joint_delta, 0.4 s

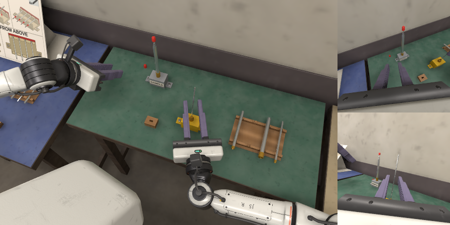R joints 83 40 -107 128 -22 -71 104, 554 -47 141, 94 35 0, 35 -94 0, 30. L joints 129 56 -118 111 -97 51 -138, 585 215 173, 67 -22 -71, -31 -95 0, 32. Torso joints 204. Camera 174 -123 797, 45 18 -87, 31 -95 -4

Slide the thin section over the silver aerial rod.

R502522498547511474485500 L501500501499501501499500
